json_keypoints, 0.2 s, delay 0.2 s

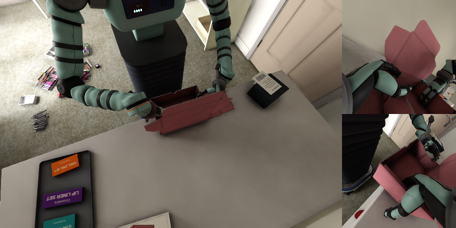R 385 -112 825, -1 -26 -97, 4 96 -26, 62, tips 13 2 104, 18 78 106, 4 77 105. L 395 103 870, -3 -100 -9, -99 4 -14, 37, tips 22 -20 104, 18 -70 105, 7 -69 105. Base. Camera 656 -141 1473, -38 15 -91, 36 93 0
{"right": {"points": [386.3, -80.3, 940.6, 383.9, -151.5, 835.6, 387.0, -72.0, 814.0], "thumb": [12.9, 2.4, 104.3], "index": [17.8, 77.6, 105.5], "middle": [3.5, 77.2, 104.6]}, "left": {"points": [398.3, 222.1, 880.3, 367.0, 103.7, 865.6, 423.4, 101.5, 873.5], "thumb": [21.8, -19.7, 103.9], "index": [17.8, -70.1, 105.1], "middle": [7.2, -68.5, 104.7]}, "base": [0.0, 0.0, 0.000]}

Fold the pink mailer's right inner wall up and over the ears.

{"right": {"points": [386.2, -82.2, 929.7, 383.6, -153.9, 825.4, 386.6, -76.6, 803.2], "thumb": [12.8, 2.3, 104.3], "index": [17.8, 74.9, 106.0], "middle": [3.7, 75.7, 105.1]}, "left": {"points": [396.4, 222.2, 872.8, 358.6, 103.9, 857.8, 428.5, 101.4, 866.8], "thumb": [12.9, -7.4, 104.1], "index": [17.4, -70.8, 105.0], "middle": [3.1, -70.4, 104.9]}, "base": [0.0, -0.1, 0.000]}
